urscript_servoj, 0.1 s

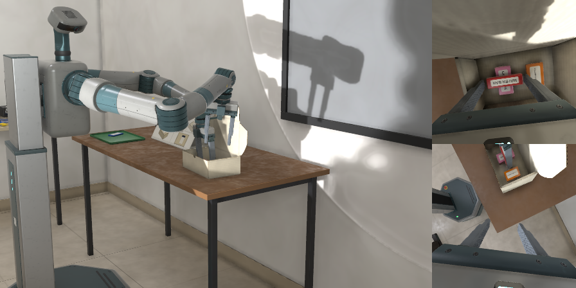R joints 67 68 -53 105 96 -100 -24, 542 -424 197, 0 21 -98, 86 -49 -11, 80. L joints 87 -4 -105 69 87 -73 74, 651 -124 36, 10 1 -99, 0 -100 -1, 112. Torso joints 655. Base. Camera -518 -2315 652, 48 85 -21, 87 -49 0
servoj([1.1733, 1.1822, -0.9247, 1.8247, 1.6687, -1.7469, -0.4202]) # right
rq_move(95) # right
servoj([1.5258, -0.0684, -1.8400, 1.2063, 1.5180, -1.2797, 1.2999]) # left
rq_move(32) # left
set_torso([0.655])
set_base([0.000, 0.000, 0.0000])

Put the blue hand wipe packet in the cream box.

servoj([1.1730, 1.1831, -0.9246, 1.8261, 1.6689, -1.7464, -0.4196]) # right
servoj([1.5747, -0.0537, -1.8083, 1.2490, 1.5452, -1.3220, 1.3151]) # left
set_base([0.000, 0.000, -0.0002])
